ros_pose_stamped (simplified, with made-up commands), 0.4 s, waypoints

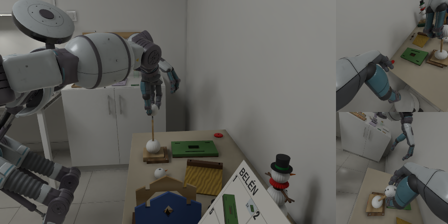R 607 -281 214, 0 0 -100, 39 92 0, 41, tips 21 26 153, 34 87 155, 9 88 154. L 681 -13 221, 0 0 -100, -86 51 0, 85, tips 21 -5 153, 34 -111 155, 9 -111 154. Base. Camera 549 -1213 522, 12 94 -33, 99 -13 -1
right_pose: {position: {x: 0.6067, y: -0.2811, z: 0.2144}, orientation: {x: 0.197, y: 0.980, z: -0.001, w: 0.000}}
right_gripper: {position: 0.0411}
right_thumb: {thumb_x: 0.0212, thumb_y: 0.0263, thumb_z: 0.1532}
right_index: {index_x: 0.0336, index_y: 0.0873, index_z: 0.1546}
right_middle: {middle_x: 0.0091, middle_y: 0.0883, middle_z: 0.1543}
left_pose: {position: {x: 0.6809, y: -0.0125, z: 0.2211}, orientation: {x: -0.493, y: 0.870, z: 0.001, w: 0.002}}
left_gripper: {position: 0.0852}
left_thumb: {thumb_x: 0.0209, thumb_y: -0.0051, thumb_z: 0.1534}
left_index: {index_x: 0.0341, index_y: -0.1106, index_z: 0.1546}
left_middle: {middle_x: 0.0092, middle_y: -0.1108, middle_z: 0.1543}
base: {forward: 0.0000, left: 0.0000, turn_left: 0.000}

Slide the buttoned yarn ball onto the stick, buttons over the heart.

right_pose: {position: {x: 0.6066, y: -0.2816, z: 0.1620}, orientation: {x: 0.197, y: 0.980, z: -0.001, w: 0.000}}
right_gripper: {position: 0.0387}
right_thumb: {thumb_x: 0.0213, thumb_y: 0.0278, thumb_z: 0.1531}
right_index: {index_x: 0.0331, index_y: 0.0862, index_z: 0.1541}
right_middle: {middle_x: 0.0091, middle_y: 0.0878, middle_z: 0.1542}
left_pose: {position: {x: 0.6808, y: -0.0124, z: 0.2214}, orientation: {x: -0.493, y: 0.870, z: 0.001, w: 0.002}}
left_gripper: {position: 0.0853}
left_index: {index_x: 0.0341, index_y: -0.1108, index_z: 0.1546}
left_middle: {middle_x: 0.0091, middle_y: -0.1110, middle_z: 0.1544}
base: {forward: 0.0001, left: 0.0000, turn_left: 0.000}
